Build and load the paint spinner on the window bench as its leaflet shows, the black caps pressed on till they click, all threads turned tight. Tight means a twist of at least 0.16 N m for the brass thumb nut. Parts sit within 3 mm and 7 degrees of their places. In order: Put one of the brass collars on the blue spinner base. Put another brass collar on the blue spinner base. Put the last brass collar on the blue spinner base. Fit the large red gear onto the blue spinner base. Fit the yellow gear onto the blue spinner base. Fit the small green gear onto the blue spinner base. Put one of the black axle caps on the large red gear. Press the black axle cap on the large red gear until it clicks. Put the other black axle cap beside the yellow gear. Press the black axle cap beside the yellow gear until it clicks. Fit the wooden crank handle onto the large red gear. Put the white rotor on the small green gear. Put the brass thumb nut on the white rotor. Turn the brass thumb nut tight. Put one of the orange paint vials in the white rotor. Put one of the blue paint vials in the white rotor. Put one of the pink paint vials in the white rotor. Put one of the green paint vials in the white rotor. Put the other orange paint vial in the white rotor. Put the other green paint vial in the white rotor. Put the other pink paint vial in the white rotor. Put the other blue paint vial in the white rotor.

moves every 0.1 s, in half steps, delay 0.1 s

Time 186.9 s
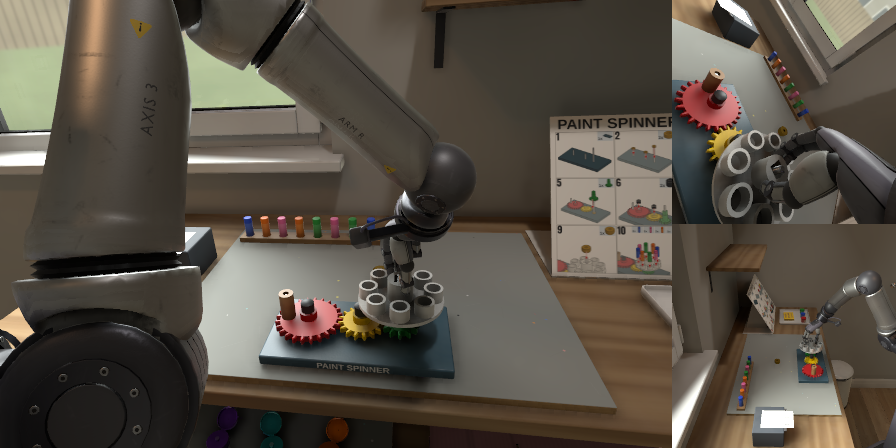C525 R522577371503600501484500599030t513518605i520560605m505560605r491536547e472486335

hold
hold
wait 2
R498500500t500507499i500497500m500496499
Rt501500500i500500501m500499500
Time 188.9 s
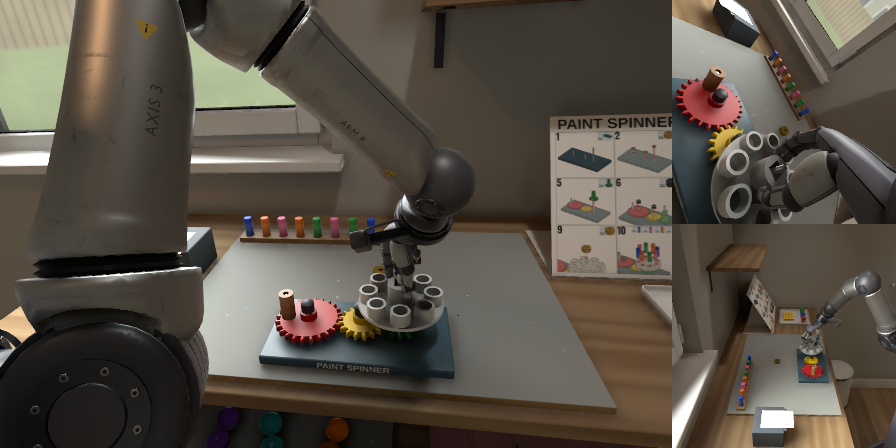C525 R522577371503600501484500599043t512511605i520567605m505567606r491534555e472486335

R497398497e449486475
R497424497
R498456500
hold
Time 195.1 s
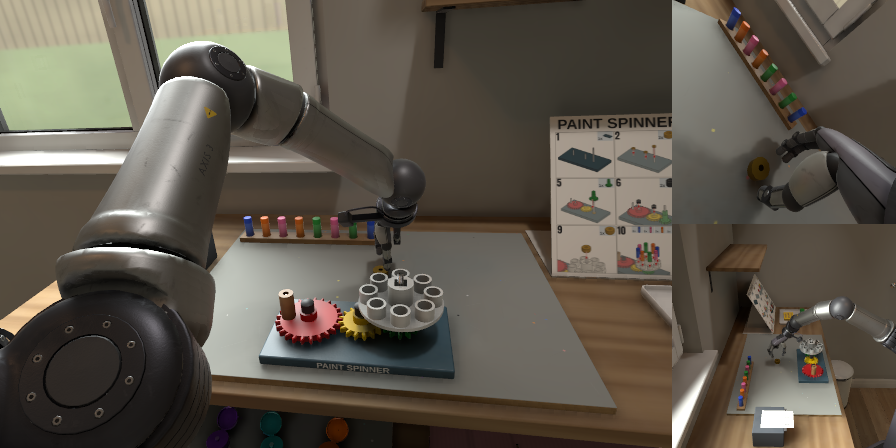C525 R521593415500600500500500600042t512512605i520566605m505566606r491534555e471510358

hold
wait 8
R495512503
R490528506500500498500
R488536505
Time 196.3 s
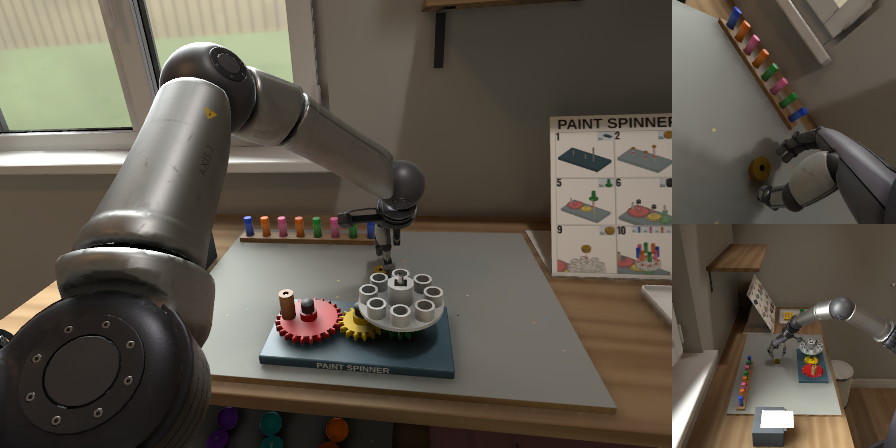C525 R521594415500600500500500600042t512512605i520566605m505566606r491534555e471510358

R488536505m500499500
R491528502t501505499i500497499m500497499r500500499
R496518501t500502500i500499500m500498500r501500500
Rt500505499i499497500m500497499
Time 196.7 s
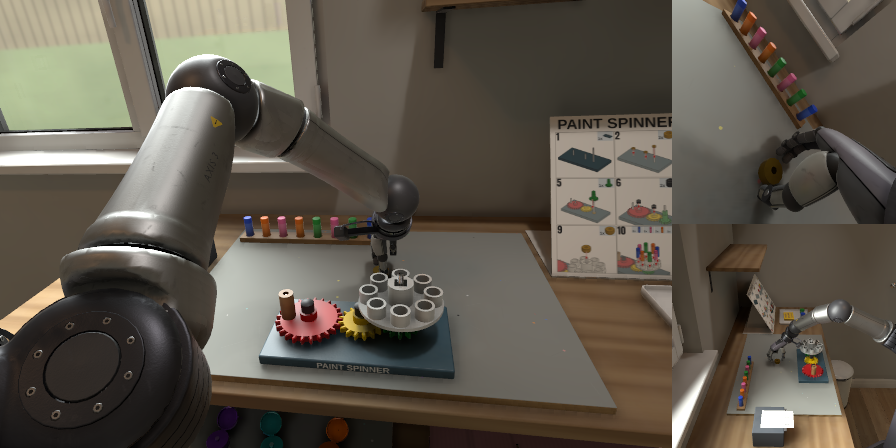C525 R520600416501600500500500600038t513514604i520565605m505565605r491534555e471513360

Rt500499500i500500501m500501500
Rt500499500m500501500
Rt500503500i500496500m500496500
Ri500494499
Rt500505500i500494499
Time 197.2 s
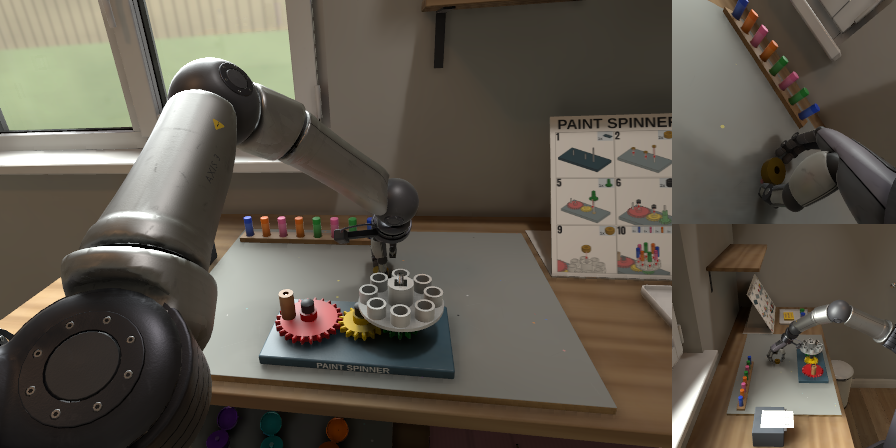C525 R520601416501600500500500600036t513515604i520563606m505564605r492534555e471514360

Rt500504500i500495500m500496500
Rt500504500i500496500m500496500
Rt500499500i500496500m500496500
Rt500498500i500501500m500496500
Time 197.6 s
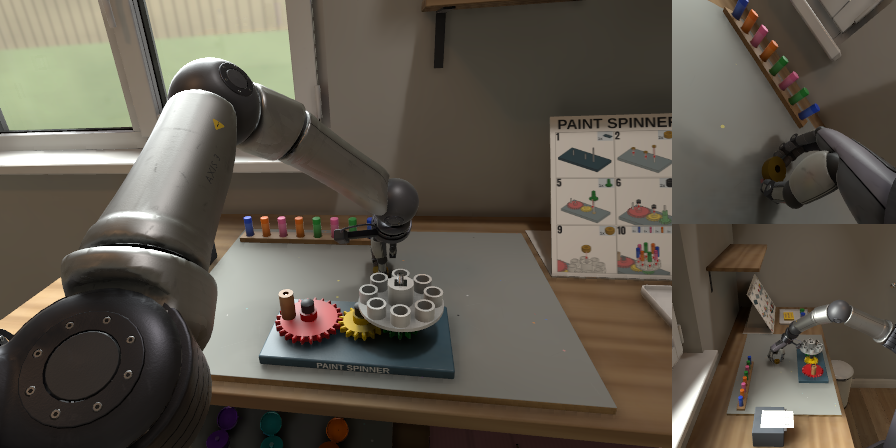C525 R520601416501600500500500600027t513519604i520558605m505558605r492534555e471514360

Rm500496500
Rm500498500
Rt500507499i499496499
Rt501511498i499494499m500499499r500500497
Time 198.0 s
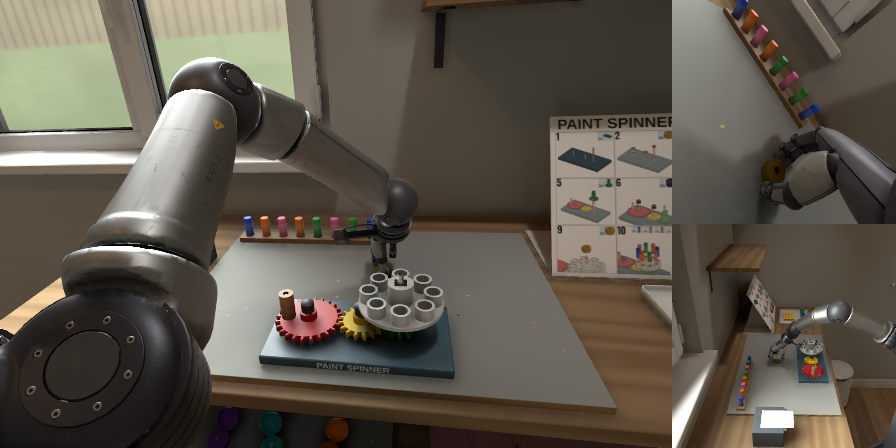C525 R520601416501600500500500600027t513517604i520558605m505554605r492534555e471514360

Rt500508499i500496499
Rt500507499i500496500m500497499
Rt500508498i500495499r499500498
Rt501510498m500495498r499500498
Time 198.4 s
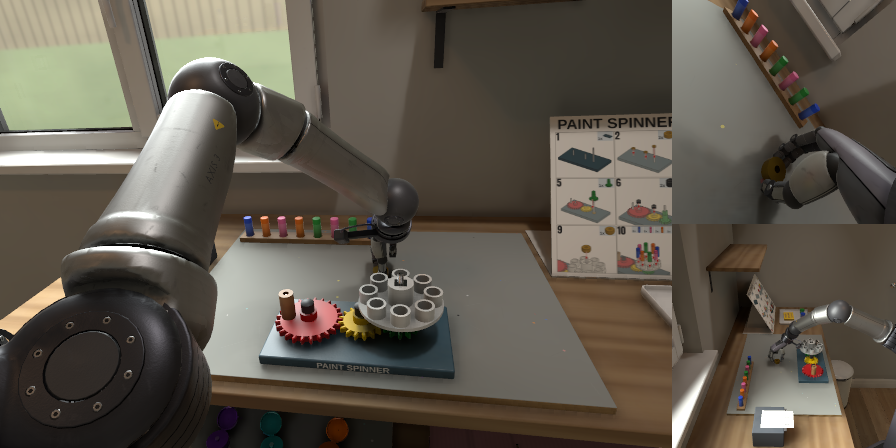C525 R520601416501600500500500600024t513519604i520556605m505555605r492534553e471514360

Rr500500498
Ri499494499m500495498r500500498
Rr500501498
hold
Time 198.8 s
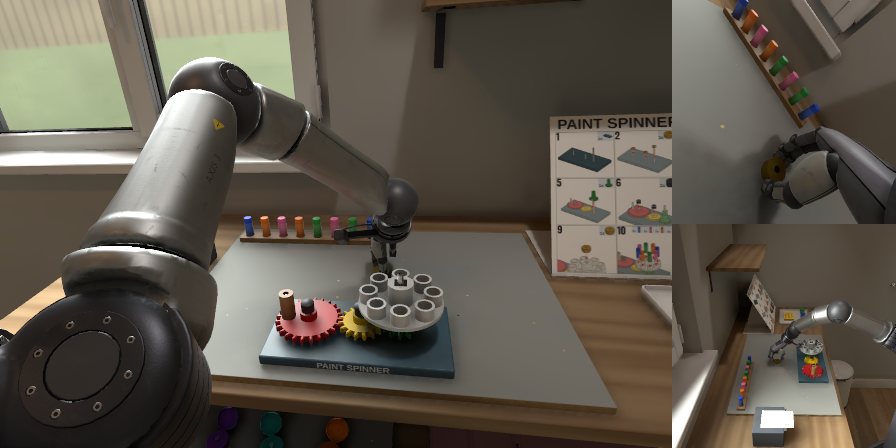C525 R520601416501600500500500600023t513519604i520556605m505555605r492534551e471514360

R499494498r500501498
R499476496
R498454491
R500426477500498500500t501511498r500501499
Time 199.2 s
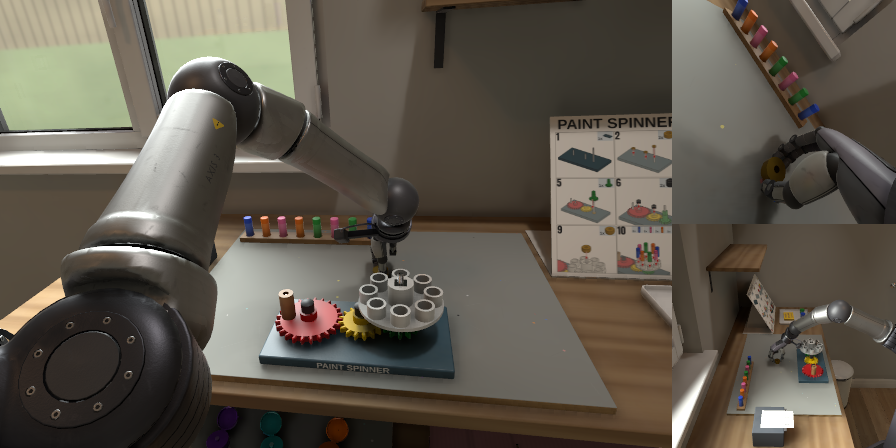C525 R520600416501600500500500600023t513519604i520555606m505554605r491535548e471513360

R500406459500496500500
R502398435500494500500t501512498i499494498
R505396415500492500500t501513497i499493498m500494498
R506402396500490500500t501515497i499492498
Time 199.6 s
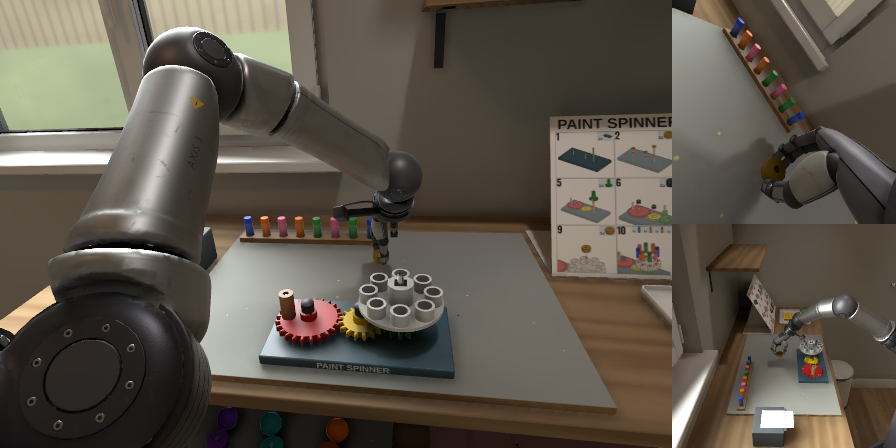C525 R520588411501600500498500600023t513520604i520555606m505555605r491536547e468505355

R506412384500490500500
R505424373500488500500e493434428
R506436370500486500500i498492497
R505450375500484500500
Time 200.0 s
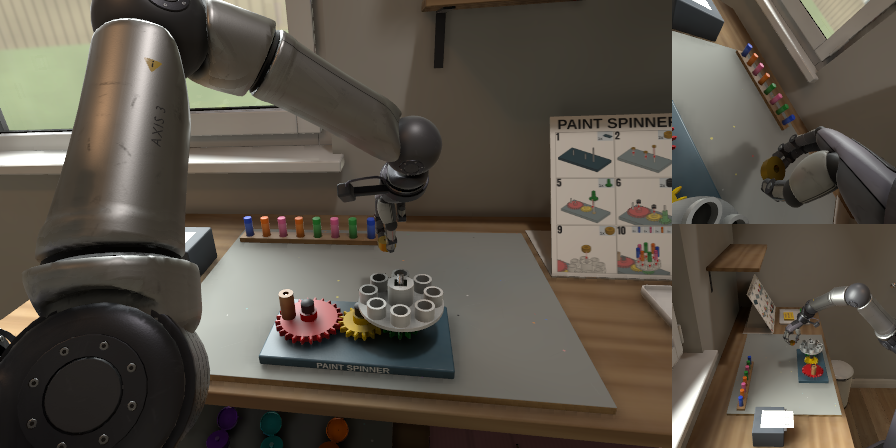C525 R521573394501600501493499600022t513520605i521556606m505554605r491536547e465494345

R504466386498484500500
R504490412498486500500
R501508438
R501514465
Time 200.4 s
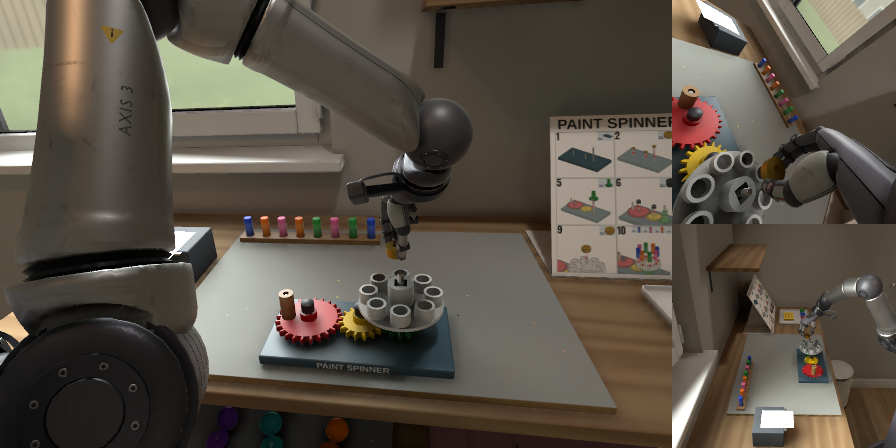C525 R522567376501600501485499599022t513520605i520556605m505554605r491536547e466487336

hold
hold
hold
R499498498
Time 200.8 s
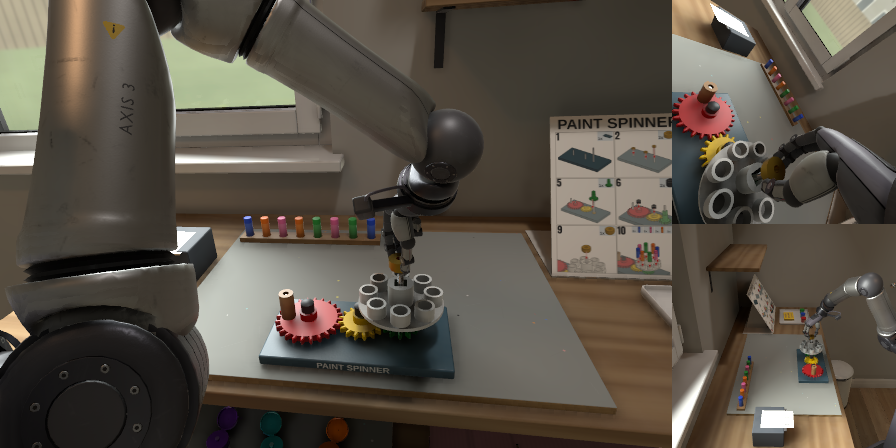C525 R522569372501600500483500598022t513520605i520556605m505554605r491536547e467487335

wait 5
R500502500500500502500
R502506500497500503500
R502510500
R500510500
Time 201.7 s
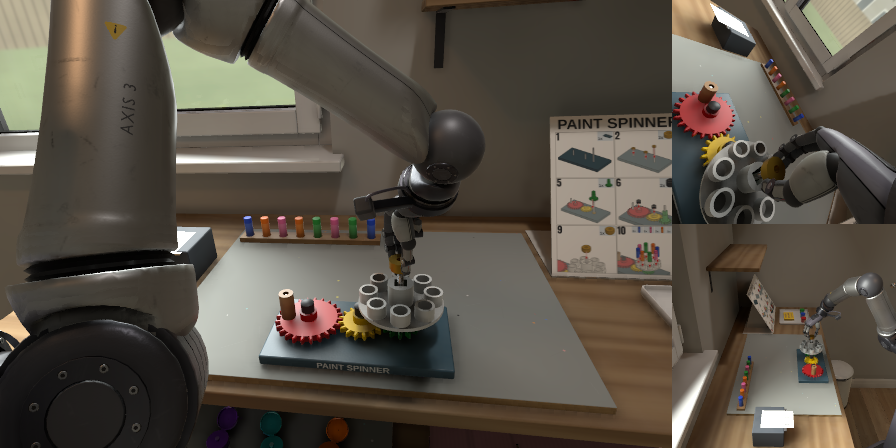C525 R522570372500600500483500598022t513520605i520556605m505554605r491536547e468487336

R498512500
R498510500
R498510500
R498510500
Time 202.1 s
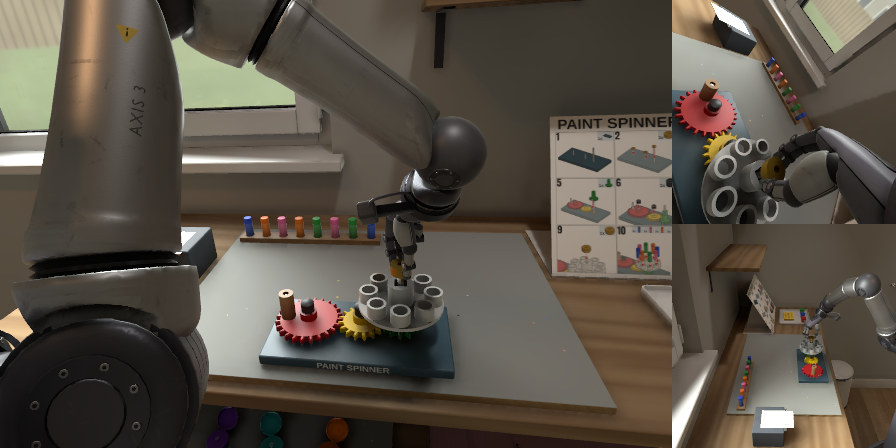C525 R522572372500600499483501598022t513520605i520556605m505554605r491536547e469488337

R498510500
R498508500
hold
hold
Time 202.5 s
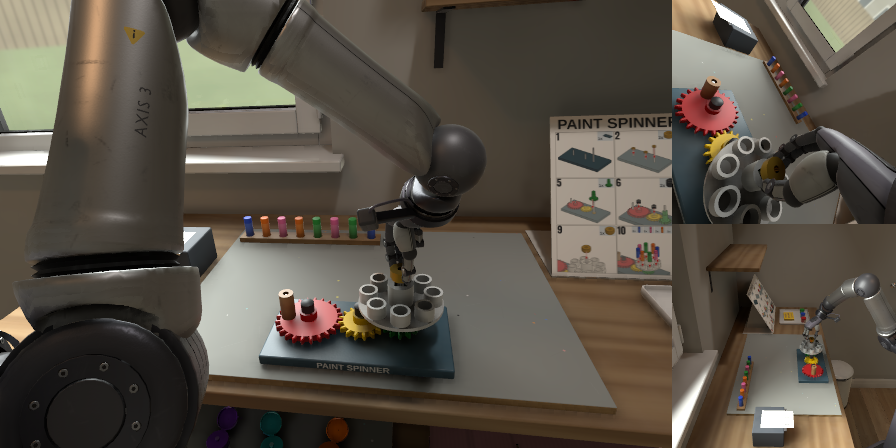C525 R522573372500600499483501598022t513520605i520555605m505554605r491536547e470488337

hold
R498500500500528500500
R498500500500558500500
R498500500500580500500
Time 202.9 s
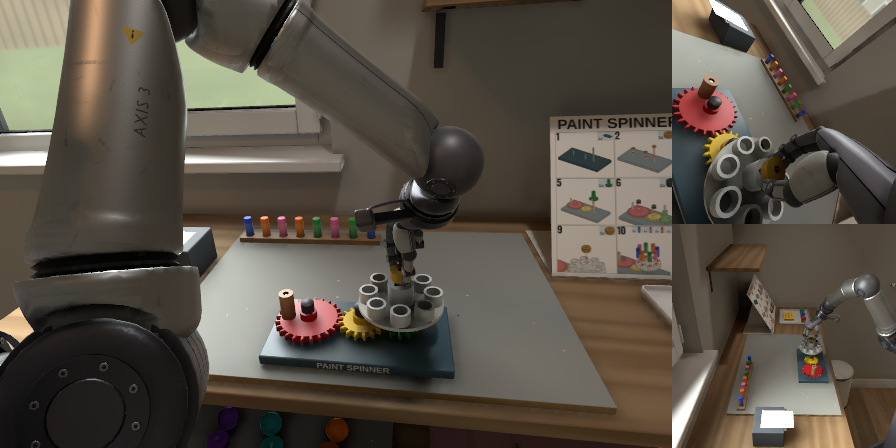C525 R522574372499600499489501599022t512520605i520555605m505554605r491536547e469488337

R498500500500590500500
R500500498500592500500e418518508
R500500498502594500500
R499500498502594500500t503515496
